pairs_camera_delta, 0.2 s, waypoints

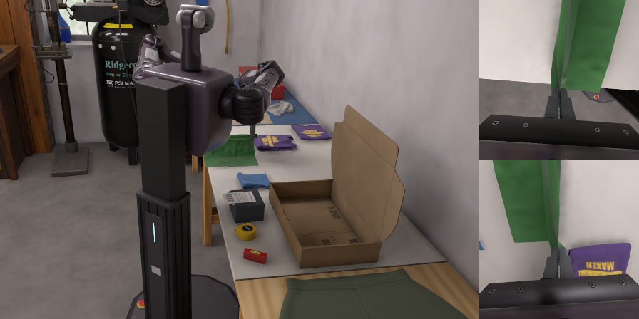R 62 -125 2088, -4 90 44, -17 -43 88, 2. L -136 -117 2053, -3 90 43, 17 43 -89, 2. Base. Camera 902, 4 -90 -43

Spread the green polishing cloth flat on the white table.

R: position x=+0 y=+5 z=-2 rotation rx=+0.0 ry=+0.0 rz=-0.1 grip=-1 | L: position x=-1 y=+5 z=-3 rotation rx=+0.0 ry=-0.1 rz=+0.1 grip=-2 | base forward=+0 left=+0 turn_left=+0.0
